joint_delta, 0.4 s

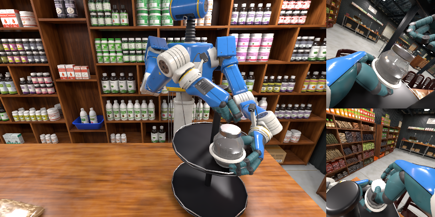R joints 67 12 -6 59 50 -76 17, 742 21 383, -13 55 -82, 95 31 5, 17, tips 17 24 106, 17 70 108, 6 43 74. L joints 41 16 -10 65 75 -41 28, 753 31 261, 8 -95 -29, -99 -9 3, 72, tips 15 -4 124, 21 -91 125, 4 -90 125. Torso joints 775. Base. Camera 1132 -153 581, -92 -2 -40, -1 100 -1

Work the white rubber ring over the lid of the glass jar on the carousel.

R498493507483510547520501t500500500i500500500m500500499 L499500499503498500503485t502490500i500511501m500500500 B500500500
